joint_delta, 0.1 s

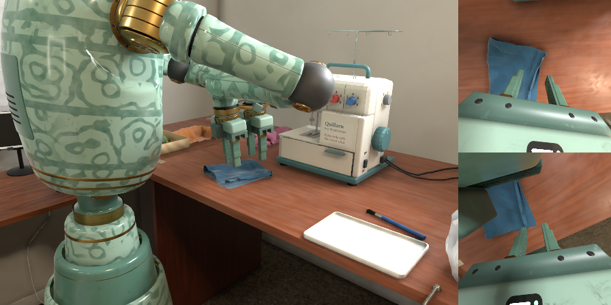R joints 71 40 -96 133 87 -109 136, 330 -135 83, 14 -2 -99, -11 -99 1, 30. L joints 72 -8 -87 73 92 -106 -72, 434 -113 77, 9 -1 -100, -11 -99 0, 45. Torso joints 317. Base. Camera -243 -908 416, 56 77 -31, 81 -59 0

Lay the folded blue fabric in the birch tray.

L495557499563518491509500 B500500500
